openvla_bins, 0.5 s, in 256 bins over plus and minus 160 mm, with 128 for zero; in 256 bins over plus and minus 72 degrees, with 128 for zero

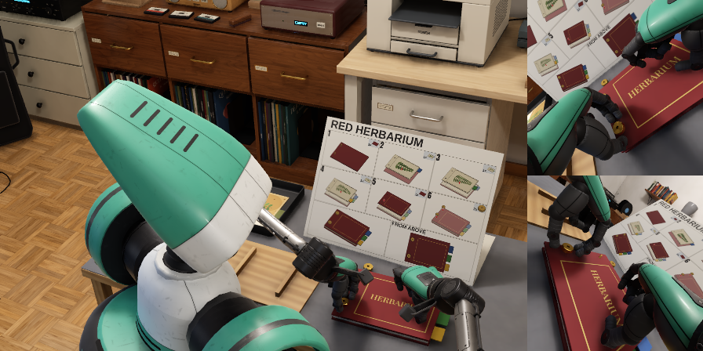R 305 271 1536, -6 61 79, -36 -75 55, 30, tips 16 16 107, 16 78 108, 6 44 75, -10 40 66, -22 39 60. L 172 267 1543, 8 83 56, -49 52 -70, 30, tips 15 -25 124, 24 -69 125, 6 -70 125, -10 -40 66, -22 -39 60. Base. Camera 1131, -7 -83 -56

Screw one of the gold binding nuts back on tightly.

128 128 128 128 128 128 83 128 128 128 128 128 128 128 128 128 128 128 128 128 128 128 127 127 129 128 133 132 39 128 122 128 128 135 128 128 136 128 128 128 128 128 128 128 128 128 128
